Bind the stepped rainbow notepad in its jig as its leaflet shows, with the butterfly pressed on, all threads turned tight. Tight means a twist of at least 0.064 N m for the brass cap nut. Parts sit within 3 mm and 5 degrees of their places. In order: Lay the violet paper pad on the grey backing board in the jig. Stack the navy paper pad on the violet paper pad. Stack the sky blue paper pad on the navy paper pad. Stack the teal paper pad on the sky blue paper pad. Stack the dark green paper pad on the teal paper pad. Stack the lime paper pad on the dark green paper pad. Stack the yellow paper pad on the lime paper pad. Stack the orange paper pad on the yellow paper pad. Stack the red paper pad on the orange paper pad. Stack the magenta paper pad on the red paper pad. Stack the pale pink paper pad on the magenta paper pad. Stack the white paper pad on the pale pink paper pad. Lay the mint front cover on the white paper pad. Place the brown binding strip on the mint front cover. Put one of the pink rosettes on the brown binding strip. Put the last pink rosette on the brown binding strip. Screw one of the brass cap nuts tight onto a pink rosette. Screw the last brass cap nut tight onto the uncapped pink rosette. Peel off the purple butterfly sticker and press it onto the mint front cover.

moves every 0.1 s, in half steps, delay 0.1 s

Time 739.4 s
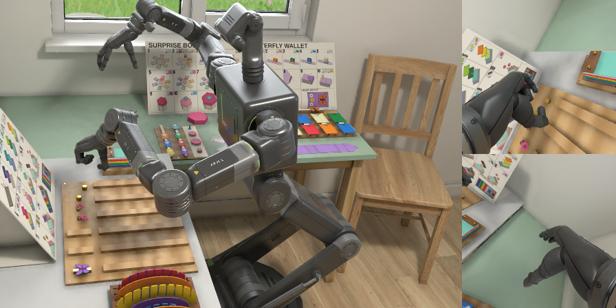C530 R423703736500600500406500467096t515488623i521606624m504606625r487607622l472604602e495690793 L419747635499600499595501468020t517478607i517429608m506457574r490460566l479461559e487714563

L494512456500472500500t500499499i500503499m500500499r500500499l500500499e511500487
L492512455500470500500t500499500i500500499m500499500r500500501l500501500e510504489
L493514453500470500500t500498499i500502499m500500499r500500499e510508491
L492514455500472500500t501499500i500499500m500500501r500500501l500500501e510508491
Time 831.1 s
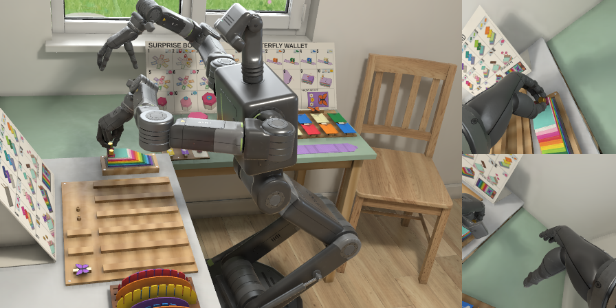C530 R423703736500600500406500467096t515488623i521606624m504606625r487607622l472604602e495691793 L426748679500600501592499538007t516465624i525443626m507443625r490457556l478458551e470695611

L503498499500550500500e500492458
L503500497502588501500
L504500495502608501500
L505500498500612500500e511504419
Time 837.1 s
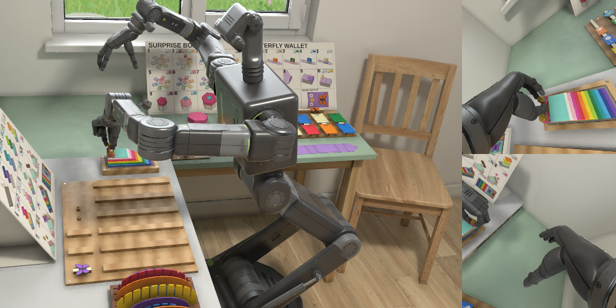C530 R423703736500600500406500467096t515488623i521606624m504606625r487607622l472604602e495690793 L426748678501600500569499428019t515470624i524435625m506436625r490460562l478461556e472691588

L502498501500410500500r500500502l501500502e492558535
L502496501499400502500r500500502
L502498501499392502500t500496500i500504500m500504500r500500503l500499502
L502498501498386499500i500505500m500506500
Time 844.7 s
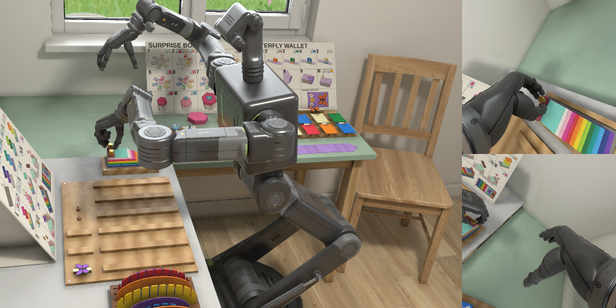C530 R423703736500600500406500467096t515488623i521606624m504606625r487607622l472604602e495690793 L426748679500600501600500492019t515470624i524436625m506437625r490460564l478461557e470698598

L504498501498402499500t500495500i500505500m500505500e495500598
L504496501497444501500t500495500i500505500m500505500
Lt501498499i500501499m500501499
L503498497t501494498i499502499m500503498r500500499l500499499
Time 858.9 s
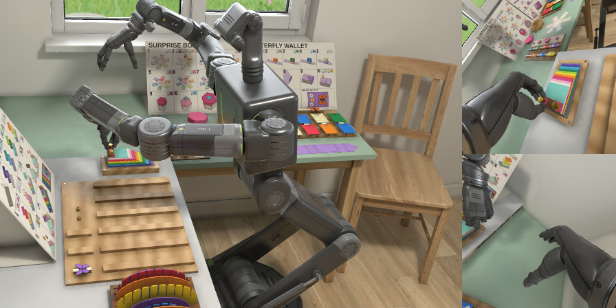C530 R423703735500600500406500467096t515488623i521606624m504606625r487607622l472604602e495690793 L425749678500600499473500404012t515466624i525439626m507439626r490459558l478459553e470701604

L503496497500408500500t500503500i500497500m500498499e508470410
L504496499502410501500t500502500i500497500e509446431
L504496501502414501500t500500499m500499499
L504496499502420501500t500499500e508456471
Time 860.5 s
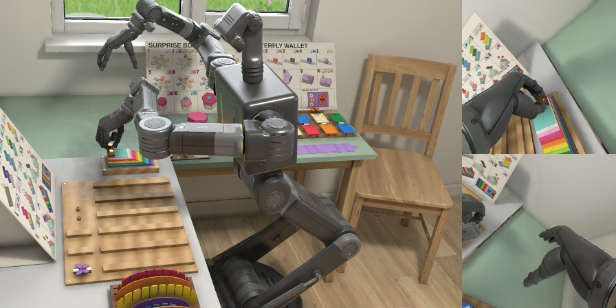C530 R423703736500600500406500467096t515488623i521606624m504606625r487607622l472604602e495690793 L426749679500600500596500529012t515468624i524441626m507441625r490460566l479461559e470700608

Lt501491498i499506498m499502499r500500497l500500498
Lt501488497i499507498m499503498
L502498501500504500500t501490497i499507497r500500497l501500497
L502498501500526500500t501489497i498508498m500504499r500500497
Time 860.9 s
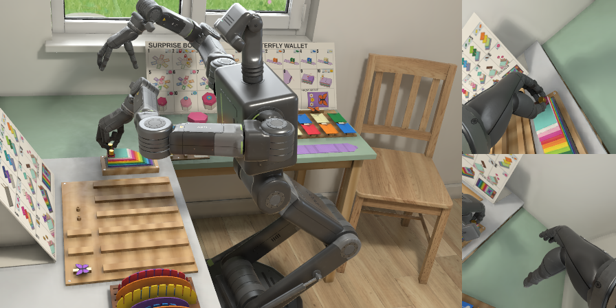C530 R423703736500600500406500467096t515488623i521606624m504606625r487607622l472604602e495691793 L426749679500600500596500528008t515465624i524442626m506442624r491460563l479461557e470699608

L503498499500560500500t501493498i498506498m500502500l501499498e503492450
L503498497500586500500r500500497l500500498
L503500497501596498500i499507498m500502499r500500497l500500498
L503500497502578501500t501492497i499508497l500500498
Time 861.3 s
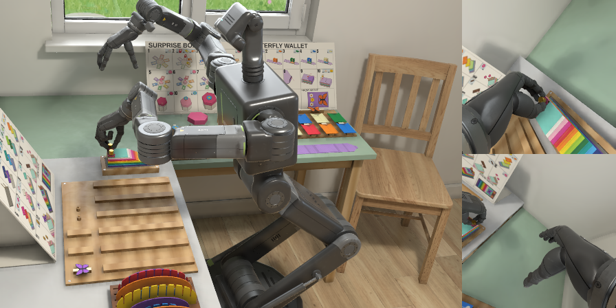C530 R423703735500600500406500467096t515488623i521606624m504606625r487607622l472604602e495690793 L426749679501600499597499475008t515465624i524441626m506442625r491460560l479460555e471699595

L503498499502540501500t501491497i499509497m500503498r499499497l500499498
Li498509497m500504498l500499498e500496494
Lt501490497l500499498
Lt501494498i498506498m500502499r500499499
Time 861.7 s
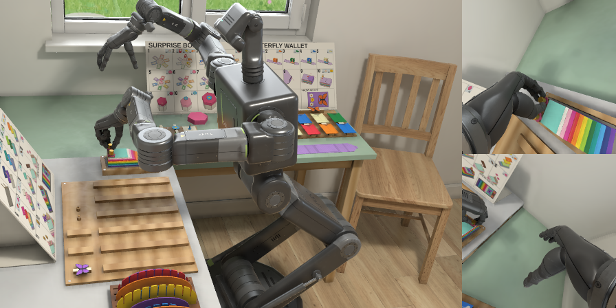C530 R423703736500600500406500467096t515488623i521606624m504606625r487607622l472604602e495690793 L426749679500600500591500458007t514465624i524442626m506443624r490460557l478459552e471699592

L503498499502504501500t501492498i498507498r500498499l500499499
L503498499502520501500t502487496i498509497m500505498
L503498499500538500500i498510497
L503498499500548500500t502486496r500499499
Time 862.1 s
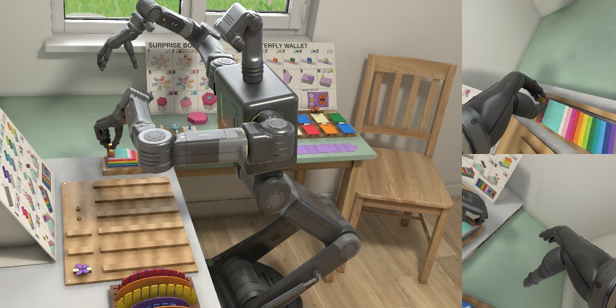C530 R423703736500600500406500467096t515488623i521606624m504606625r487607622l472604602e495690793 L426749679500600500584500446007t514464624i524442626m506443624r490458556l478458551e472700589

L503498499500552500500
L503498499500552500500i498510496
L504498499500552500500t502486495i498511496
L504498499502552501500t502484494i498512495m500506497
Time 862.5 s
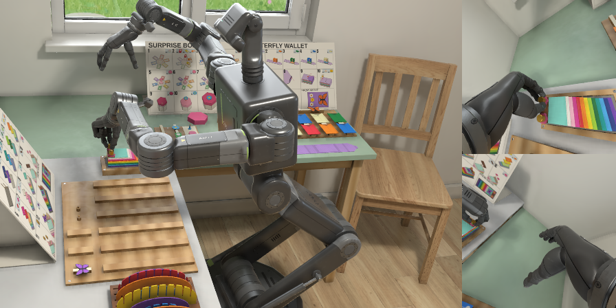C530 R423703735500600500406500467096t515488623i521606624m504606625r487607622l472604602e495690793 L426749678500600500558500419007t515464624i524442626m506443624r490457556l478458551e473701587

L504498499502552501500t502486495i498511496m500505498
L504498499500552500500t501484494i497513495e498512518
L506498500500552500500t501482493m500505497e494498523
L506498500500552500500t500481492i497515494e492494529
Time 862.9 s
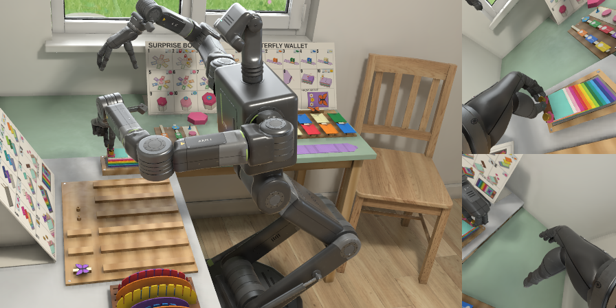C530 R423703736500600500406500467096t515488623i521606624m504606625r487607622l472604602e495690793 L425749678500600501525501403006t517464624i524441626m506445624r490457556l478458551e472703589

L506498500500552500500i497515494m500504498
L506498500500552500500t498482493e492492542
L506498500498552499500
L506498500498552499500
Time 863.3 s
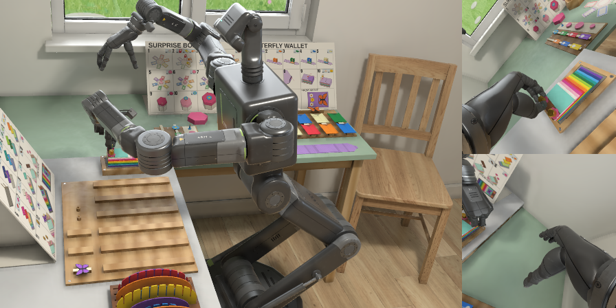C530 R423703736500600500406500467096t515488623i521606624m504606625r487607622l472604602e495690793 L425749679500600501489501401004t518463624i525441626m506446623r490457556l478458551e471702597

L506498500498554499500t496482493m500501500
L507498498500554500500
L507498498500550500500
L507498498498532499500
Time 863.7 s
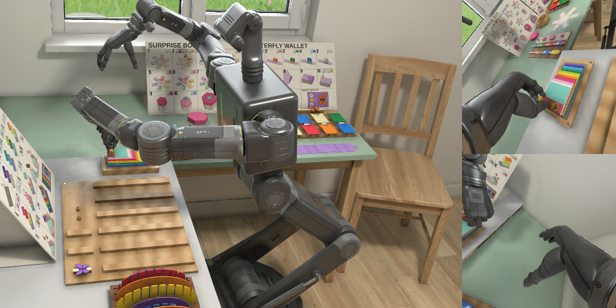C530 R423703736500600500406500467096t515488623i521606624m504606625r487607622l472604602e495690793 L425749679500600502454502411004t519463624i524441626m505448623r490457556l478458551e470702610

L503498499500498500500t494482493i497516494m501499501
hold
Lt492482493m501498501
L505496498
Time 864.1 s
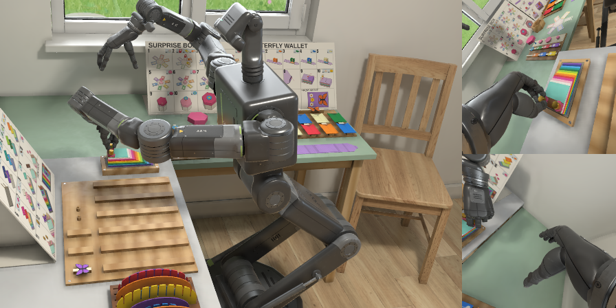C530 R423703735500600500406500467096t515488623i521606624m504606625r487607622l472604602e495690793 L425749679500600502455502411004t519463624i526441626m506447623r490457556l478458551e470703609

hold
Lt495485494i496515494
Lt496493498i498507498m500499500
Lt500501500i500499500m500499500
hold
Lt500501500i500498500m500498500
Lt499501500i500498500m500497501
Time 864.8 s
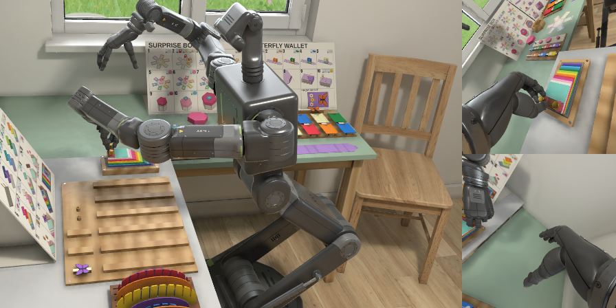C530 R423703736500600500406500467096t515488623i521606624m504606625r487607622l472604602e495690793 L425749679500600502454502411008t520465624i526438626m505447623r490457556l478458551e470703609

Lt499503500i500496500m500495501
Lt497506500i499496500m501489502r500502504l501502502
Lt497506500i498497499m501488502r500501504l501503503
Lt497503500i498499499r500502507l500502505
Li499501499m500498500
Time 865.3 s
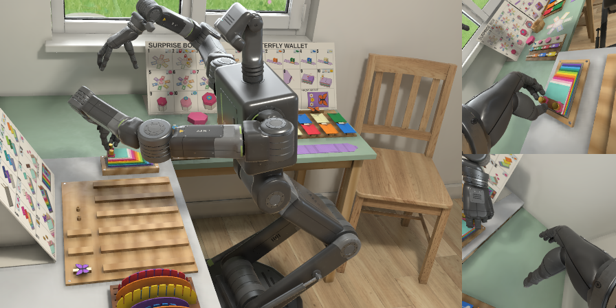C530 R423703736500600500406500467096t515488623i521606624m504606625r487607622l472604602e495690793 L425749679500600502454502411021t517471624i524435626m506435625r490459559l479461554e470703609

Lm500501500r500500504l500500503
Lt499500500m500502500r500500502
Lr500500502l501500502
Lr500500502
Lr500500502l500500502
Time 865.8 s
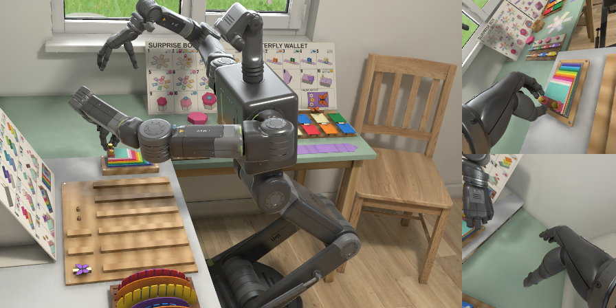C530 R423703736500600500406500467096t515488623i521606624m504606625r487607622l472604602e495690793 L425749679500600502454502411020t515471624i524436625m506436625r490459566l479461559e470703609

L503492497
L505478493l500500501e498480493
L505468480500496500500e498472474
L505470449500490500500e503478436
L507482418500484500500e507494407
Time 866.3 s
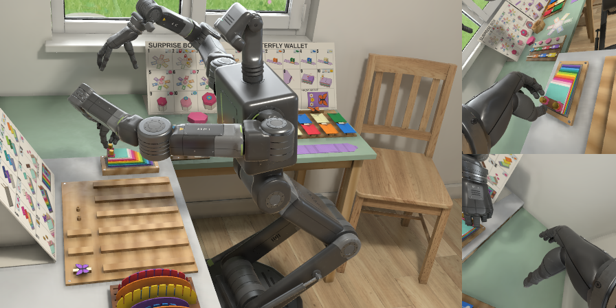C530 R423703736500600500406500467096t515488623i521606624m504606625r487607622l472604602e495690793 L426744674500600501457501410020t515471624i524436625m506436625r490460566l479461559e470699602

L508494399500482500500e515504395
L509502395500484500500t500504500i500495500m500495500e525508399
L509504395501488498500t500510500i500490500m500490500e527506412
L510506393501490498500t500510500i500489500m500489500e532508416
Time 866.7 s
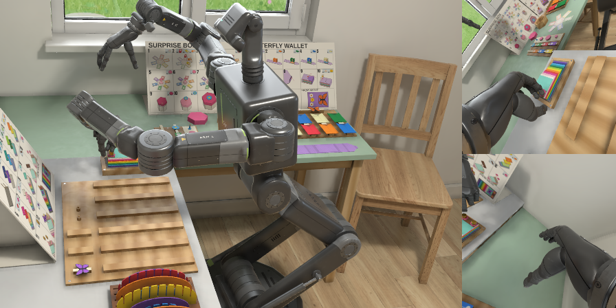C530 R423703735500600500406500467096t515488623i521606624m504606625r487607622l472604602e495690793 L427744655499600501467501406025t515473624i524433625m506433625r490460566l479461559e475700580

L509508395500490500500m500493500e535508423
L509508395500490500500e538506428
L508508393500492500500e538504433
L510510393501492498500t500501500e538508439
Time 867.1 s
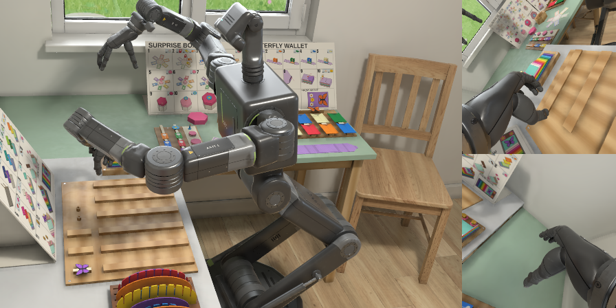C530 R423703736500600500406500467096t515488623i521606624m504606625r487607622l472604602e495690793 L428746633499600502474502403042t515481624i524424625m506424625r490460566l479461559e483701564

L509508395498490499500e540506446
L509506395498490499500e541502451
L510508393500492500500e539502454
L507510394500490500500e538504458
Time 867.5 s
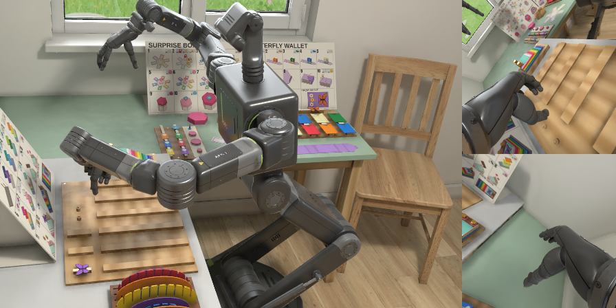C530 R423703736500600500406500467096t515488623i521606624m504606625r487607622l472604602e495690793 L430748611500600501481501402043t515482624i524424625m506424625r490460566l479461559e492702553

L507508394500490500500e536502464
L509508395500490500500e535500468
L509508395500492500500e531500473
L509508395498492499500e525500477
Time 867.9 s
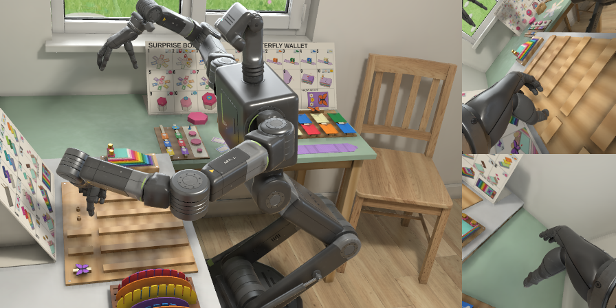C530 R423703735500600500406500467096t515488623i521606624m504606625r487607622l472604602e495690793 L431750588500600502488502401043t515482624i524424625m506424625r490460566l479461559e500703545

L508508393498490499500e521500482
L507508394500490500500e518498485
L509508395500490500500e512498491
L509508395498492499500e505498498
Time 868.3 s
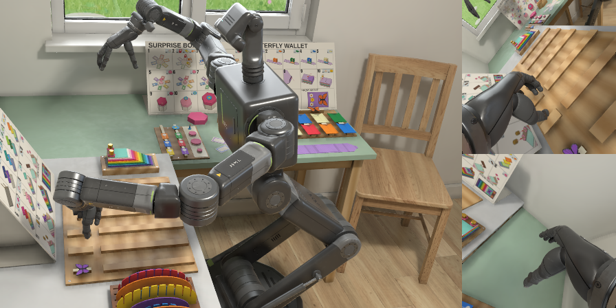C530 R423703735500600500406500467096t515488623i521606624m504606625r487607622l472604602e495690793 L433753564500600502495502400043t515482624i524424625m506424625r490460566l479461559e504703542

L508506399498492499500e499496504
L507508413498492499500e489498507
L506504434e488496509
L504502459499496502500e489496507
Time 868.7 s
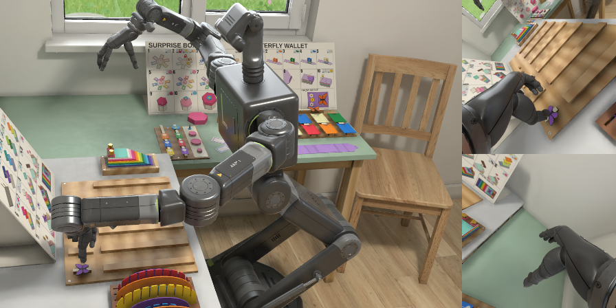C530 R423703735500600500406500467096t515488623i521606624m504606625r487607622l472604602e495690793 L434755545500600502501502400043t515482624i524424625m506424625r490460566l479461559e502702543

L502500482
hold
hold
L503498499
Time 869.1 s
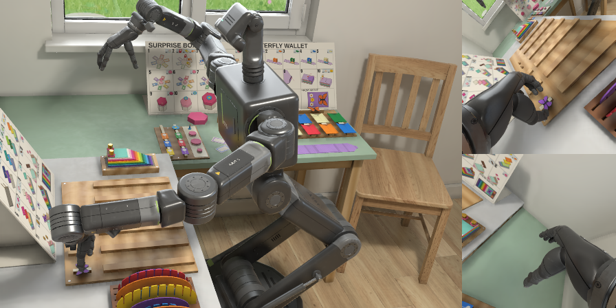C530 R423703735500600500406500467096t515488623i521606624m504606625r487607622l472604602e495690793 L434755543499600502502502400043t515482624i524424625m506424625r490460566l479461559e502702544

hold
L502508501
L503524503499500497500
L503530503
L502524501500500500500
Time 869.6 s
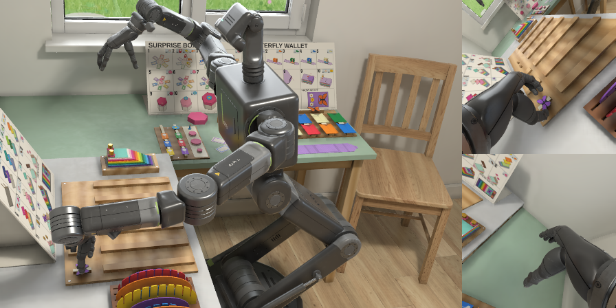C530 R423703735500600500406500467096t515488623i521606624m504606625r487607622l472604602e495690793 L434758543501600501502501400043t515482624i524424625m506424625r490460566l479461559e501704544

L502516501
L502512501
L503506499
L503502499
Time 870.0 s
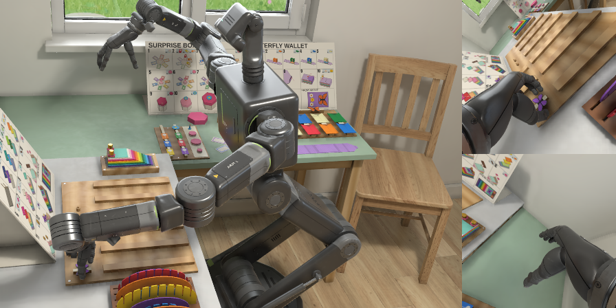C530 R423703735500600500406500467096t515488623i521606624m504606625r487607622l472604602e495690793 L434762543500600501502501400043t515482624i524424625m506424625r490460566l479461559e501705545

hold
hold
hold
hold
L502498501
hold
L502498501
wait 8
Lt500495500i500505500m500506500
Lt500490500i500511500m500510500
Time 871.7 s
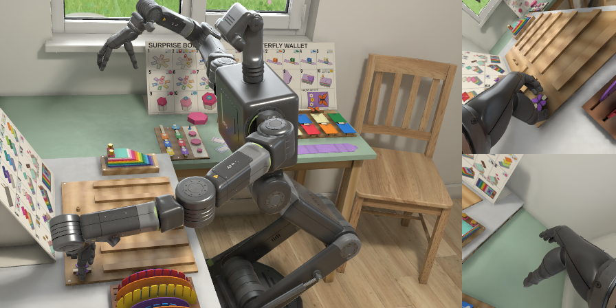C530 R423703735500600500406500467096t515488623i521606624m504606625r487607622l472604602e495690793 L434762543500600501502501400043t515482624i524424625m506424625r490460566l479461559e501705545

Lt500496500i500501500m500502500r500500499
Li499500500m500501500r499500500
Lt500497500i499500500
Lt500497500i500503500m500503500
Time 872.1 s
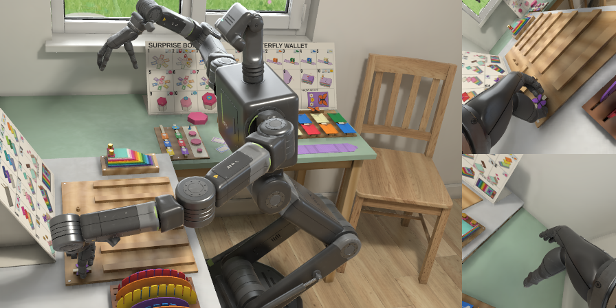C530 R423703735500600500406500467096t515488623i521606624m504606625r487607622l472604602e495690793 L434762544500600501502501400033t515477624i523428625m506429625r490460566l479461559e501705545

Lt501493499i500505500m500505499r500500497l500500498
Ll501500497
Lt500495499i500504499
Lm500504499r500500497l501499497
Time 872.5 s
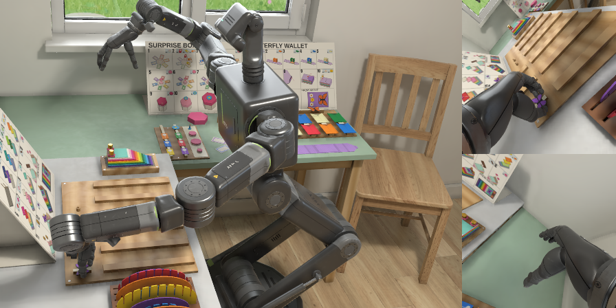C530 R423703735500600500406500467096t515488623i521606624m504606625r487607622l472604602e495690793 L434762544500600501502501400027t516473624i524431626m506431625r490460564l479461557e501705545

hold
Lt500495499r500500497l500500498
Lr500499497l500499498
L502496501
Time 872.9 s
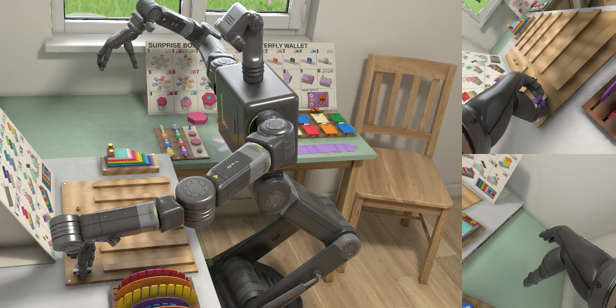C530 R423703735500600500406500467096t515488623i521606624m504606625r487607622l472604602e495690793 L434762543500600501502501400027t516474624i524432625m507432625r490460560l479460554e501705545

L502482501
L502466507
L504462537
L505468572
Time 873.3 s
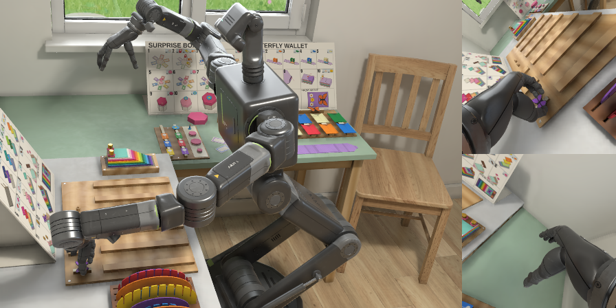C530 R423703735500600500406500467096t515488623i521606624m504606625r487607622l472604602e495690793 L434758545500600501502501400027t516474624i524432625m507432625r490459559l478459553e503704543

L505478595e526496480
L504482603t500493499m500504499r500499499l500500499e517496487
L504484605t500493498i499503500r500499498e508498494
L503484607t500492498
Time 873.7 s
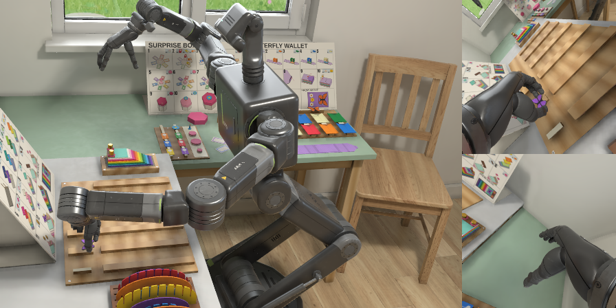C530 R423703735500600500406500467096t515488623i521606624m504606625r487607622l472604602e495690793 L434754565500600500502500400026t515474624i524432625m507432625r490458558l478459553e507703540

L505486606r500499498l500499499
L505484606t500494499
L505484606e481496512
L504484605e475492517
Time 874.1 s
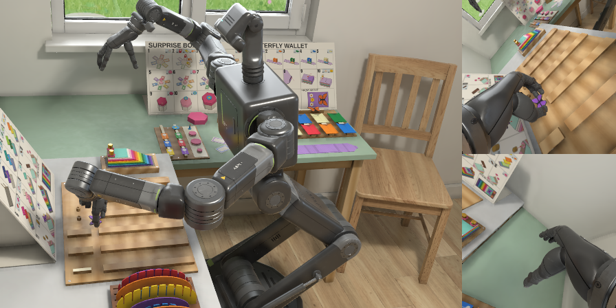C530 R423703736500600500406500467096t515488623i521606624m504606625r487607622l472604602e495690793 L435750590500600501502501400026t515474624i524432626m507432625r490457556l478458552e504703542

L503484607e471494522
L503484607e467496527
L505486606e464494530
L506486604e460494535
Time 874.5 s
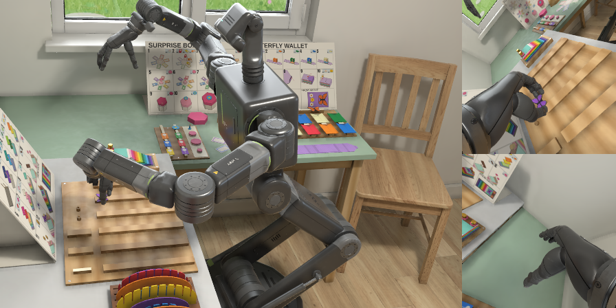C530 R423703736500600500406500467096t515488623i521606624m504606625r487607622l472604602e495690793 L435748613500600501502501400026t515474624i523433626m507432625r490457556l478458552e497701547

L505484606e458494541
L504482605e457492544
L504484605e455490550
L504486605e455490556
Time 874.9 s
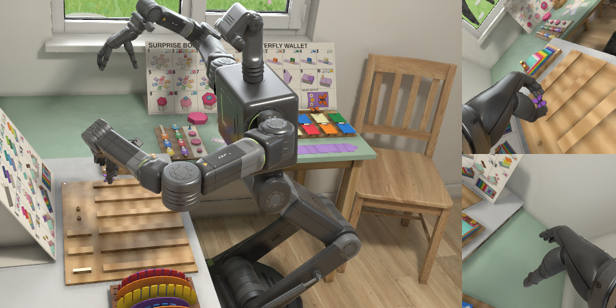C530 R423703736500600500406500467096t515488623i521606624m504606625r487607622l472604602e495690793 L436745633500600501502501400026t515474624i523433625m507432625r490457556l478458552e488700557

L504484605e457488561
L505486606e459488564
L505490606e459490570
L504494603e462492573
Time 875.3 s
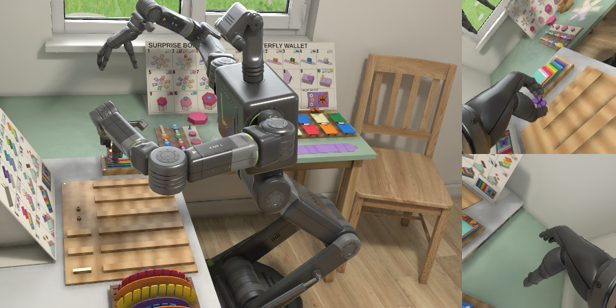C530 R423703736500600500406500467096t515488623i521606624m504606625r487607622l472604602e495690793 L436743655501600501502501400026t515474624i523433626m507432625r490457556l478458552e479697571

L504500597e468496574
L506512587e477502566
L504524554t501492498
L502528524
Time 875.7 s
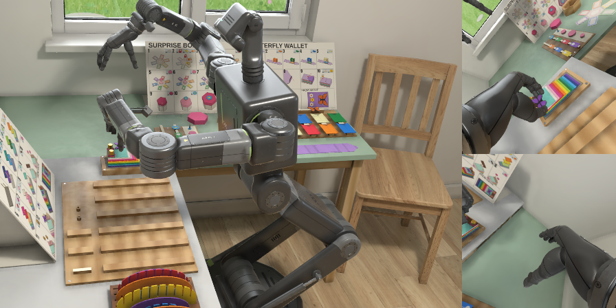C530 R423703736500600500406500467096t515488623i521606624m504606625r487607622l472604602e495690793 L437744675501600501502501400026t515474624i523432626m507432625r490457556l478458552e473697584

L501520504
L503508499
hold
hold
